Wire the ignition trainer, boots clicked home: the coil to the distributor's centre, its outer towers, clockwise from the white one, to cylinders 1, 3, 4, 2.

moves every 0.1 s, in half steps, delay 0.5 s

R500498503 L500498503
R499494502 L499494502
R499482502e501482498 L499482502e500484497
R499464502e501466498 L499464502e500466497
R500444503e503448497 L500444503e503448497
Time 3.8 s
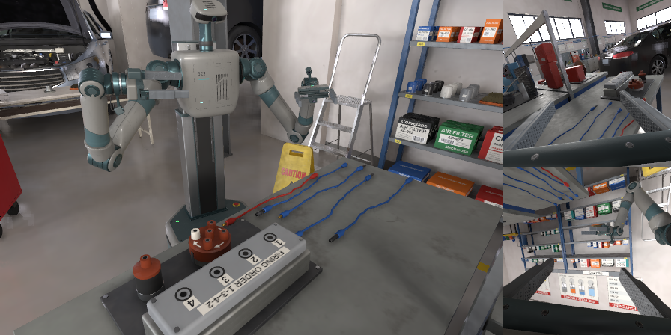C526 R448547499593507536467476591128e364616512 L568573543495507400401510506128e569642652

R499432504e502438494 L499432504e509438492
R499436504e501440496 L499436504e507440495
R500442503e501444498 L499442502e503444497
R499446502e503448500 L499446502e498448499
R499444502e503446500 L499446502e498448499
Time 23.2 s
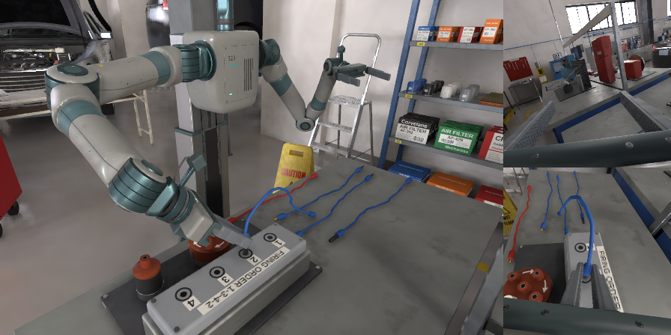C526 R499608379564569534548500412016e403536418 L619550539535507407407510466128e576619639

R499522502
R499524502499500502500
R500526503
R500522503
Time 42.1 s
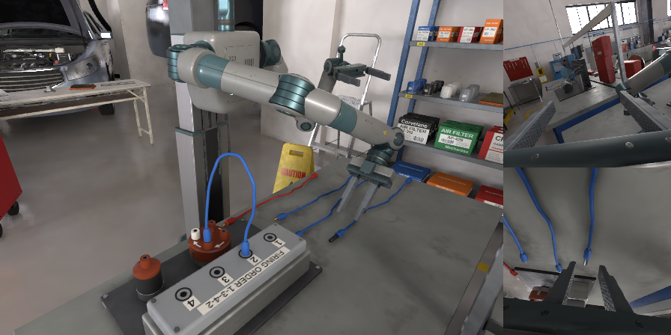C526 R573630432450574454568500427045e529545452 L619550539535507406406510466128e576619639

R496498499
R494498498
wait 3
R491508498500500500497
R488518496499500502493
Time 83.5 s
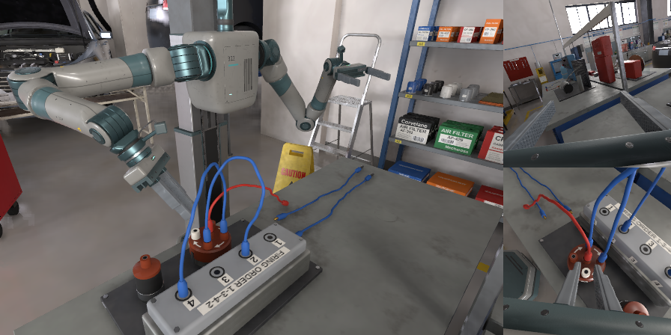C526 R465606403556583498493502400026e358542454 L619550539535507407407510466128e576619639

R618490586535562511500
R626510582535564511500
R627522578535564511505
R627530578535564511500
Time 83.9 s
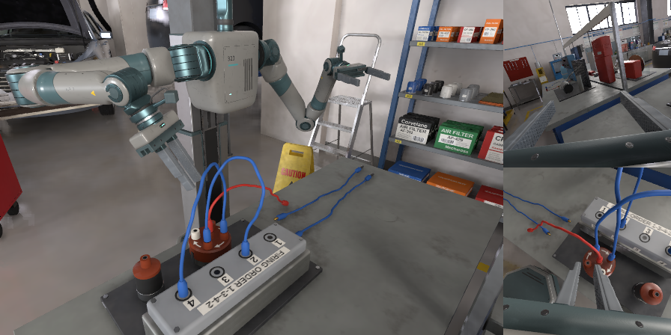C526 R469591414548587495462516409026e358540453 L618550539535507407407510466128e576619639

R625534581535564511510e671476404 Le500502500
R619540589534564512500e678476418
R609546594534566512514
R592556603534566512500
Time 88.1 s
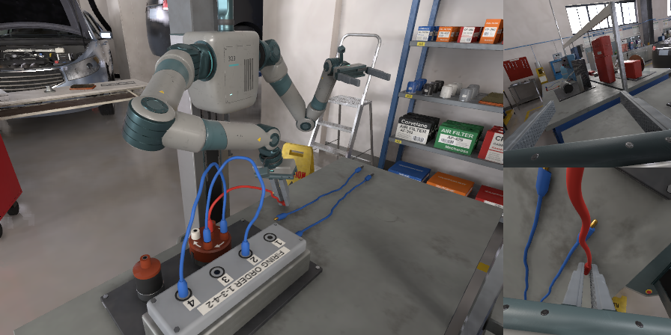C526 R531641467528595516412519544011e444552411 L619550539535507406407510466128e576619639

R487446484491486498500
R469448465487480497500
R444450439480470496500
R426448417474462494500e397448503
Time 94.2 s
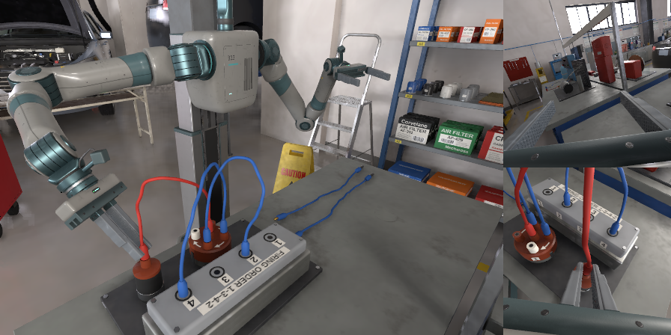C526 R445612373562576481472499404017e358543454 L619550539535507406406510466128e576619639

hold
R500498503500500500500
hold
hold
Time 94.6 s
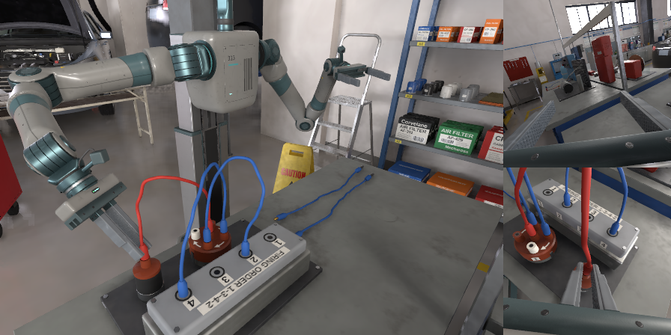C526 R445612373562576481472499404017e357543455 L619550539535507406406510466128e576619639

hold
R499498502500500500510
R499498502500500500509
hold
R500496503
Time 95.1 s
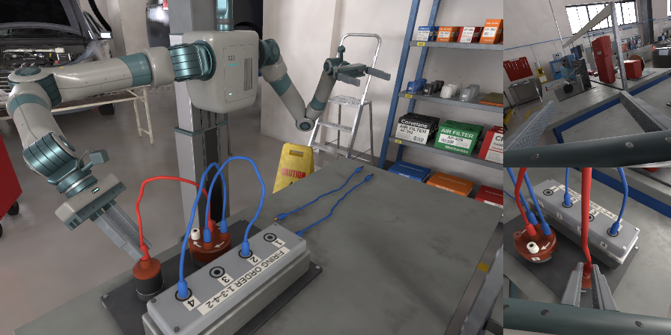C526 R445612373562576482472499404017e357543455 L619550539535507406407510466128e576619639

hold
R491488505501500506500
R477476507505502517500
R461456512507502529500
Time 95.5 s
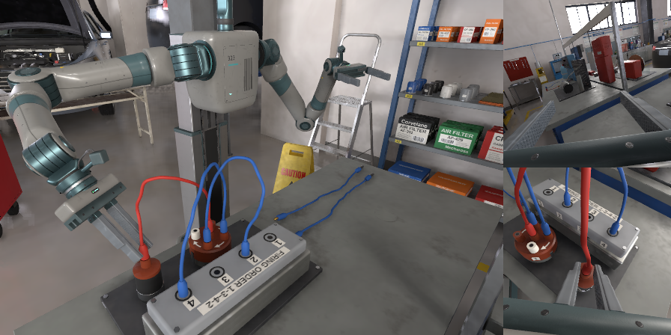C526 R445612373562576482472500404026e357543455 L619550539535507407407510466128e576619639

R448440517510500539500
R450438526509500536500
R461446538
R486470568502496517500e480494528
R508498604497490516500e473496540
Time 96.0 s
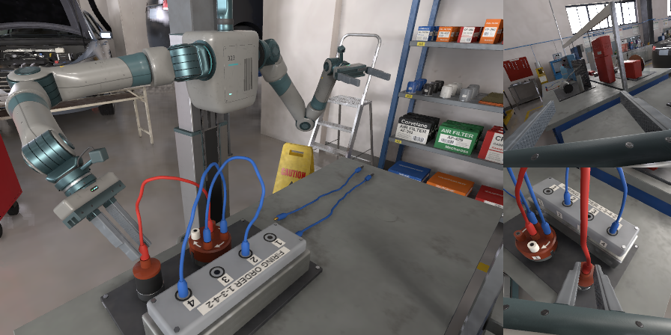C526 R444611373560578482472499404026e357542455 L619550539535507407407510466128e576619639

R530520631494482526500e480490528
R547528639491474534500e497482503
R566530631490470541500e529482462
R585528618490468541500e556484422
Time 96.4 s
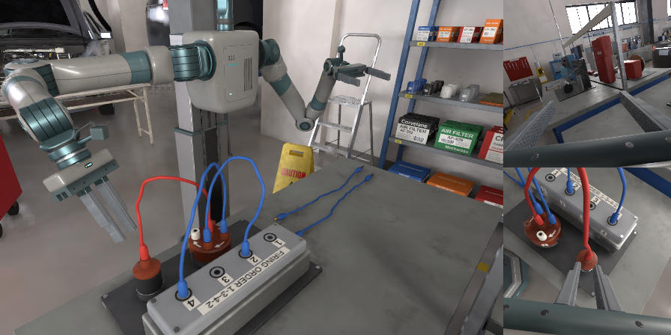C526 R436602377544589486472499404026e357537455 L619550539535507407407510466128e576619639

R603524602490466544500e592490384
R614522588489466542503
R620516572490468541500
R621516560491470539500
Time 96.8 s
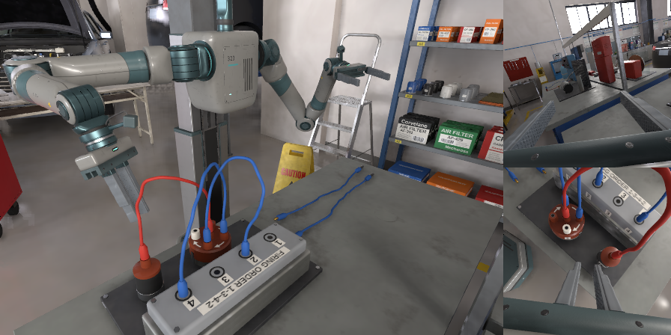C526 R440603396532594486481493402026e353535460 L618550539535507407407510466128e576619639

R623514551491472539500
R624516544490472538500
R626518538490470538506e745516408
R627522531488470540500e748518433
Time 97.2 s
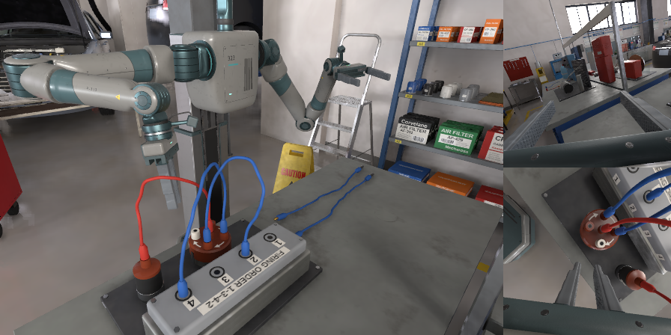C526 R456608414511598484503484401027e366533443 L619550539535507407407510466128e576619639

R631524526488470540504e752516460
R636528523488468540500e752510486
R640532521490468541504e754494511
R641532517487468541500e751478534
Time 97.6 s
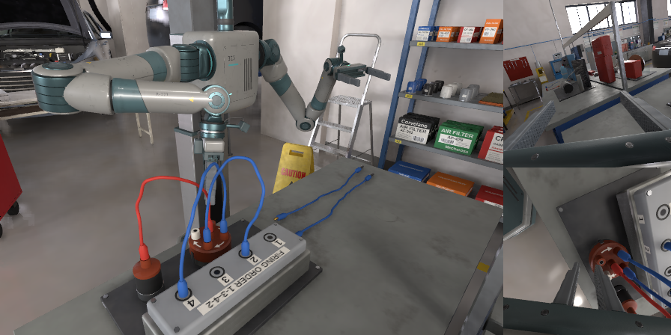C526 R477611422491597479524481405029e400536419 L619550539535507407407510466128e576619639

R639534513487468541500e736484556
R636538510487468541500e724484577
R629540507488470537500e706486593
R607542505490474531500e668498591
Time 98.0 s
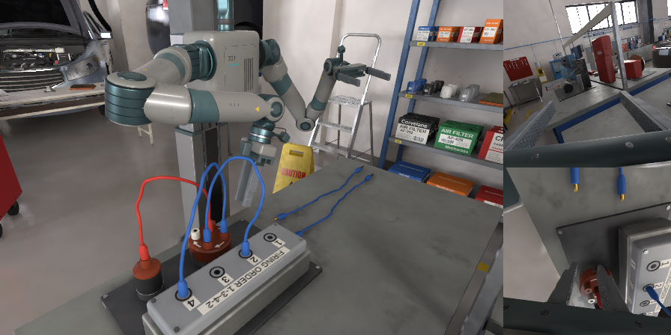C526 R499616427473591470544484412039e443538410 L619550539535507407407510466128e576619639

R581540502494480521500 Le500500497
R550532499497488510500
R524522496
R505514497
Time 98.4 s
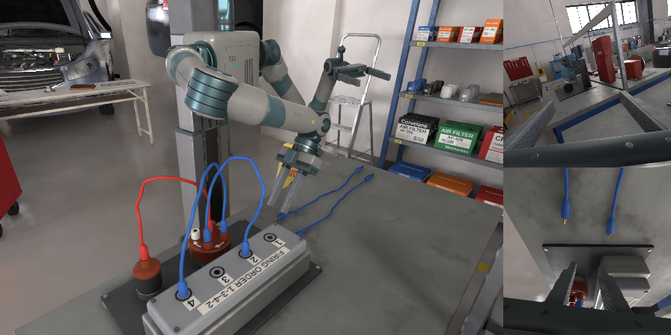C526 R523622429457580458563493423043e484536417 L619550539535507407407510466128e576619639

hold
hold
R499500502
hold
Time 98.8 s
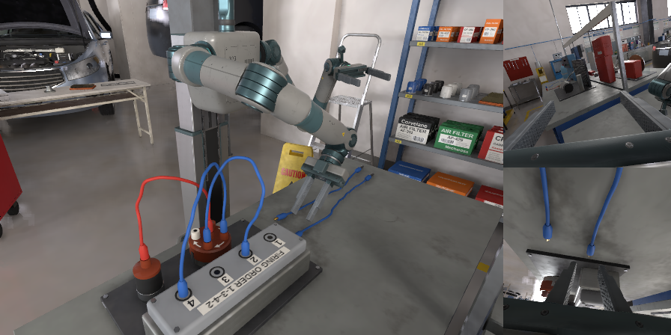C526 R539629429451570449572500431043e507536431 L619550539535507407407510466128e576619639

hold
R497498500
hold
R494498498
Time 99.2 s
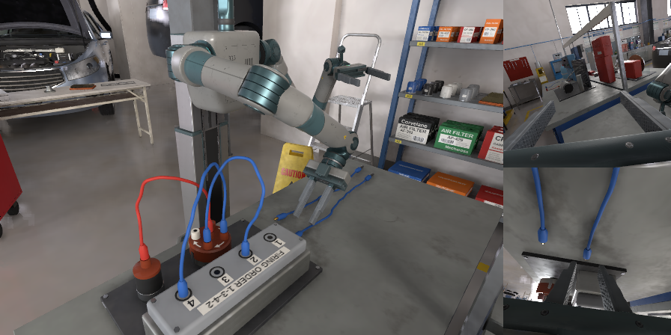C526 R540631429451570448573500432043e508538431 L619550539535507407407510466128e576619639

hold
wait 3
R492512494501500498497
R488526490503500497500
R481544485504500495495
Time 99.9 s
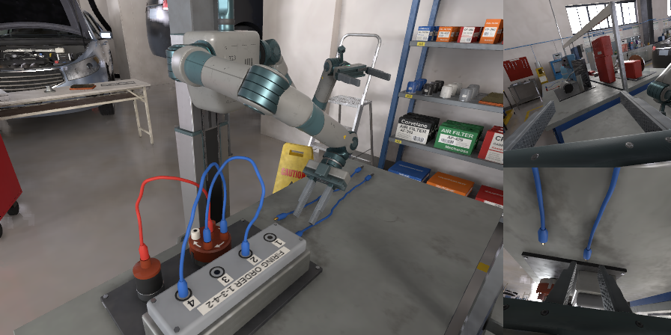C526 R540631429452571448573500432043e508538431 L619550539535507406406510466128e576619639

R479552485504500495493
R480550486
R485540490
R492522494501500498500
hold
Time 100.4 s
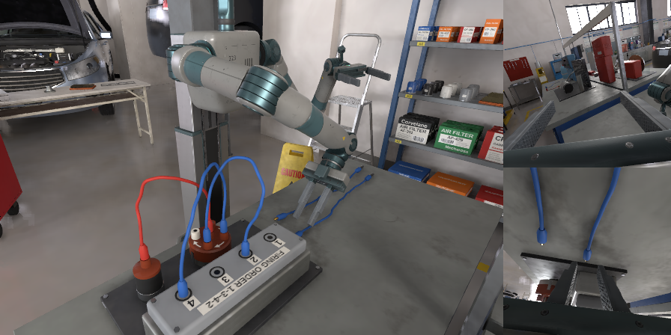C526 R539633428452571449573500432040e507539430 L619550539535507406406510466128e576619639

hold
R497500500500500500468
hold
hold
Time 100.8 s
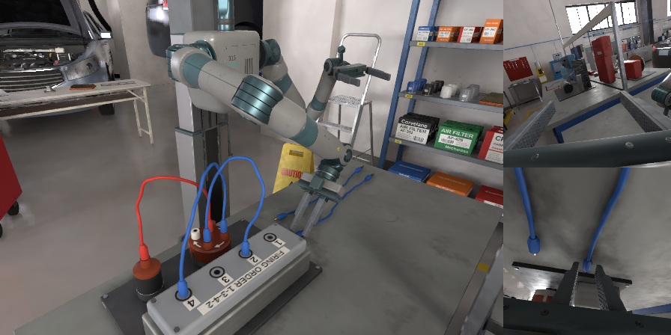C526 R536641426453573450573500432033e504544429 L619550539535507406406510466128e576619639

hold
hold
hold
R500476500502502494500
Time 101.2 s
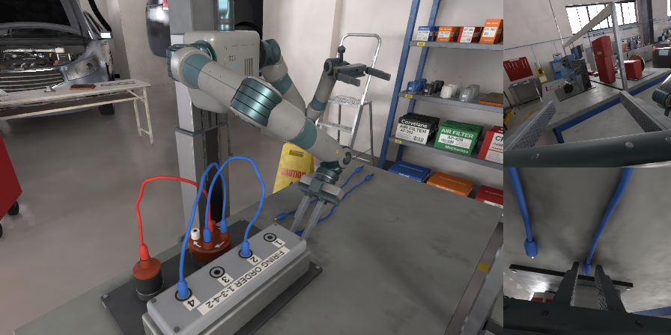C526 R536642425453573450573500432018e504544429 L619550539535507406406510466128e576619639

R497456500506506487500
R489436504511510478500
R474430513514514470500
R455420520518520458500
R439412528522524448500e334436429
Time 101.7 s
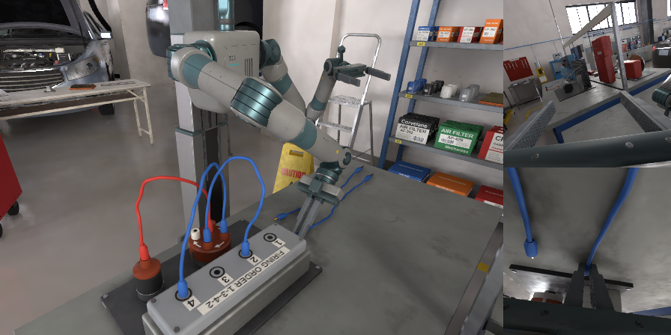C526 R536642425453573450573500432011e504545429 L619550539535507406406510466128e576619639

R420414528525528441500e297444433
R406422527528528440500e268456445
R397442519528526443500e261474468
R396458513526524446500e256496489
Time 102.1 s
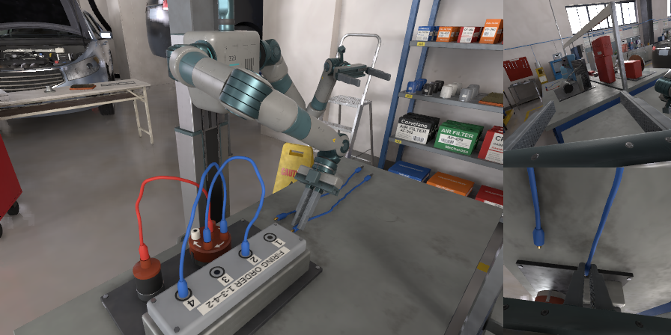C526 R535634426460580455570495428011e496537423 L619550539535507406406510466128e576619639

R397474509523524449500e255514512
R400482506522524451500
R401490502521522452500
R402492497519520454500
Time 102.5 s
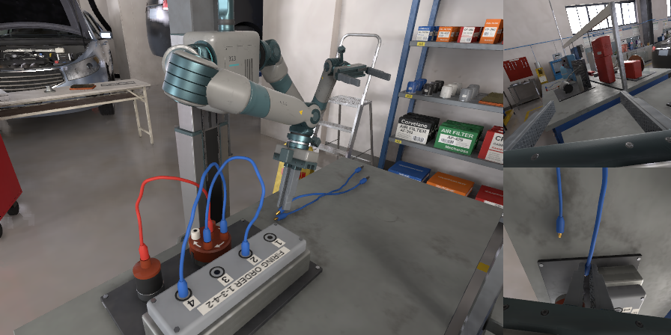C526 R523620430483594471555484418011e464527412 L619550539535507406406510466128e576619639

R404494491519520454500
R405492484521520452500
R403486467523522449500
R413478445523524446500
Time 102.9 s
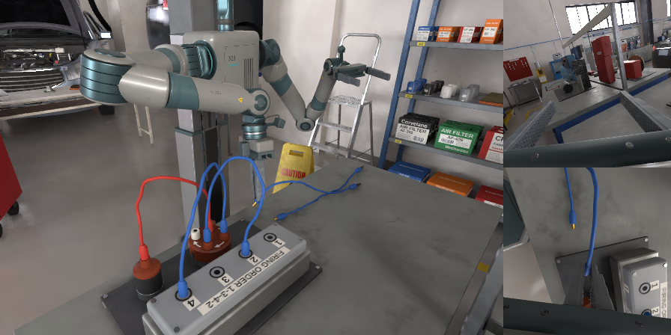C526 R506614432510598485537482409011e422528412 L619550539535507406406510466128e576619639

R435470421523526444500
R462468410520526447500
R482480418516520459500
R491494438510514472500
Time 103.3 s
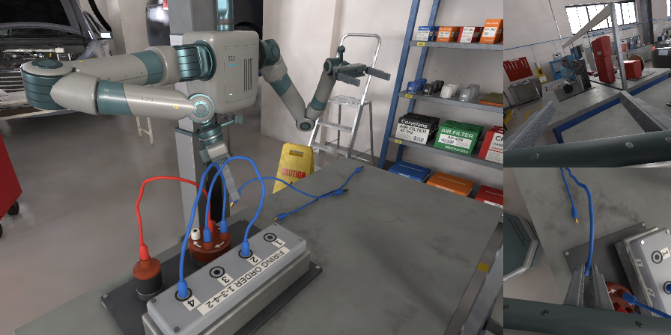C526 R489614431536593494522485403011e382535430 L619550539535507406406510466128e576619639

R495508465504508485500
R497512485
R500508497e500508500
hold
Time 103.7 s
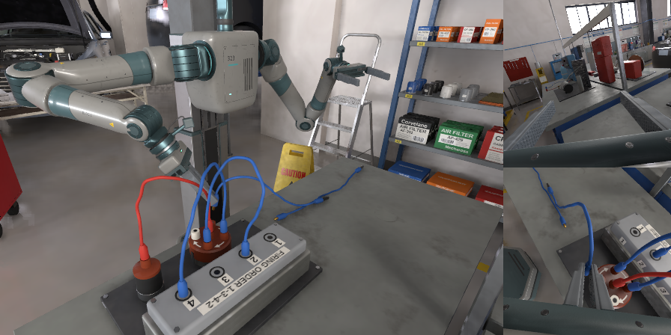C526 R477610420562578499505495400011e359539452 L618550539535507406407510466128e576619639

hold
hold
hold
hold
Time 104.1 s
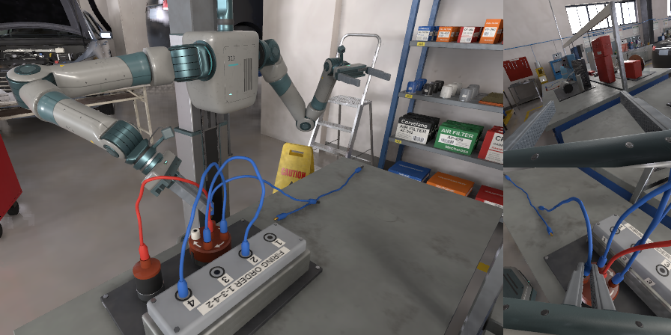C526 R476610411572570498498500400014e357541455 L619550539535507406406510466128e576619639

hold
R502496504
R503496505
hold
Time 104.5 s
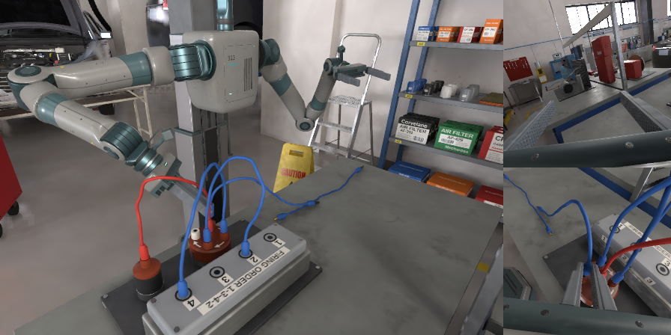C526 R476611411572570498498499400016e357542455 L619550539535507406406510466128e576619639

hold
R500498503501500498500
hold
hold
